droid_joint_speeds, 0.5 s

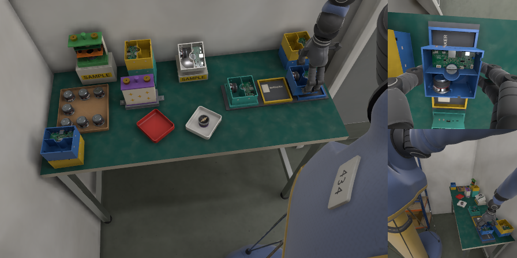R joints 65 119 -122 119 -36 -13 -32, 103 -737 78, 1 0 -100, -39 92 -1, 95, tips 0 -61 176, 15 56 178, -15 56 178. Torso joints 893. Base. Camera 286 126 980, 15 -50 -85, -96 -27 -1

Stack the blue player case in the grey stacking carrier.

[-0.02, 0.02, -0.08, -0.07, 0.09, 0.06, -0.09, 0.48, 0.000, 0.000, 0.000, 0.000, 0.000, 0.000, 0.000, 0.000, 0.000, 0.000, 0.000, 0.000, 0.000]
